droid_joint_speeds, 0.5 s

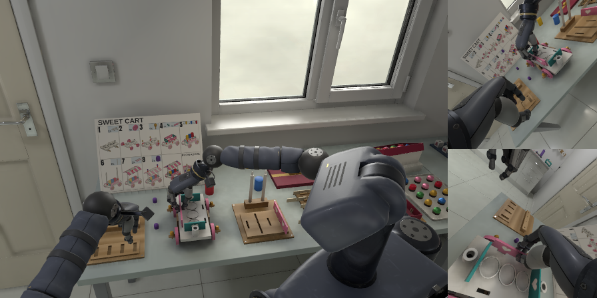R joints 92 10 -99 59 111 -46 -24, 646 70 101, 2 4 -100, 39 92 5, 0, tips 15 39 125, 24 54 126, 6 55 125, -10 43 56, -22 42 51. L joints 82 66 -73 108 86 -63 7, 541 260 162, 1 0 -100, -82 57 0, 11, tips 15 -28 124, 16 -66 125, 6 -43 74, -10 -41 66, -21 -39 60. Torso joints 576. Base. Camera -158 381 868, 73 -43 -53, -50 -87 2

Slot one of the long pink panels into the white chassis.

[-0.04, 0.00, 0.00, -0.01, -0.02, 0.03, -0.01, 1.00, 0.000, 0.000, 0.000, 0.000, 0.000, 0.000, 0.000, 0.000, 0.000, 0.000, 0.000, 0.000, 0.000, 0.000, 0.000, 0.00, 0.00, 0.00, 0.00, 0.00, 0.00, 0.00, 0.88, 0.000, 0.000, 0.000, 0.000, 0.000, 0.000, 0.000, 0.000, 0.000, 0.000, 0.000, 0.000, 0.000, 0.000, 0.000, 0.000, 0.000, 0.000, 0.000]
